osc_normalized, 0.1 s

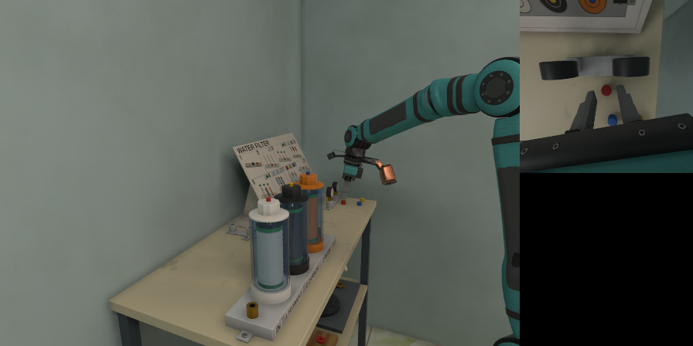R 674 -307 40, 19 8 -98, 40 -92 0, 32. Camera 119 827 421, 64 -74 -23, -76 -65 -3

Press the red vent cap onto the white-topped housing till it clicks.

[-0.002, 0.004, -0.044, 0.000, 0.000, 0.000, 0.42]
